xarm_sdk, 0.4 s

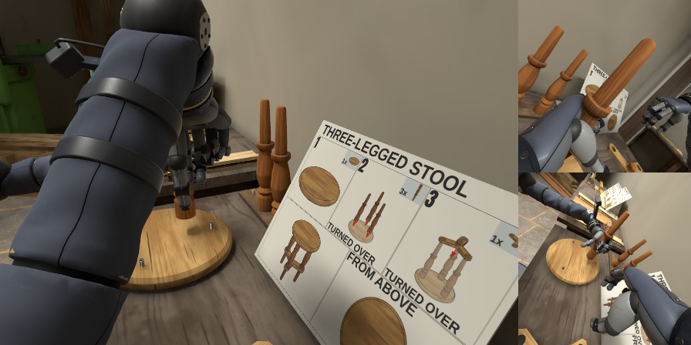R 405 -205 242, 0 0 -100, 50 87 0, 60, tips 15 9 124, 24 84 126, 6 84 125, -10 40 66, -22 39 60. L 462 -24 191, -26 -96 -12, -95 28 -15, 48, tips -4 30 110, 20 -35 73, 6 -31 77, -8 -25 78, -19 -32 99. Base. Camera 260 -635 437, 47 80 -37, 86 -51 -2
right.set_servo_cartesian([404.7, -204.6, 242.0, 179.8, 0.1, 149.9])
right.set_gripper_position(536)
right.move_thumb(15.1, 9.0, 124.3)
right.move_index(23.6, 84.5, 125.6)
right.move_middle(6.2, 84.5, 125.2)
right.move_ring(-10.1, 40.2, 66.4)
right.move_little(-21.5, 39.1, 59.7)
left.set_servo_cartesian([462.0, -23.5, 191.0, -127.8, -79.1, -158.0])
left.set_gripper_position(422)
left.move_thumb(-4.0, 29.6, 110.5)
left.move_index(19.7, -35.2, 72.9)
left.move_middle(5.6, -30.9, 76.6)
left.move_ring(-7.9, -25.1, 78.1)
left.move_little(-18.5, -32.2, 99.1)
base.move(0.0, 0.0, 0.0)

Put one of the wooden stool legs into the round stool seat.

right.set_servo_cartesian([404.3, -204.8, 242.2, 179.8, 0.1, 149.9])
right.set_gripper_position(534)
right.move_thumb(15.3, 8.8, 124.3)
right.move_index(23.6, 84.7, 125.7)
right.move_middle(7.0, 84.1, 125.2)
right.move_ring(-10.1, 41.0, 65.9)
right.move_little(-20.5, 39.1, 59.6)
left.set_servo_cartesian([377.6, -66.3, 191.5, -126.4, -78.9, -169.0])
left.set_gripper_position(379)
left.move_thumb(-15.9, 21.9, 110.7)
left.move_index(19.6, -36.4, 69.0)
left.move_middle(5.4, -31.6, 72.3)
left.move_ring(-8.1, -25.5, 71.8)
left.move_little(-16.3, -31.7, 98.4)
